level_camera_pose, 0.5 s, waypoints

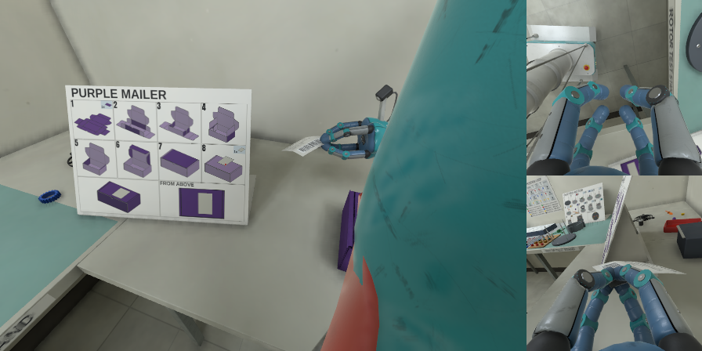R 136 209 384, -99 11 3, 11 84 53, 0, tips 0 -6 123, 7 0 123, 0 6 122, -7 0 123. L -296 210 -90, -7 100 4, -97 -6 -22, 22, tips 0 18 123, 17 0 123, 0 -18 123, -17 0 123. Base. Head -56 38. Camera 384, 0 62 79, 100 0 0
R534552346401511503511584553000t500500500i500500500m500500500r500500500 L426552227493600504403494478022t500500500i500500500m500500500r500500500 B500500500 E500500

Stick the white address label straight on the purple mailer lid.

Rt500512493i482500489m502486491r512498493 B500502471
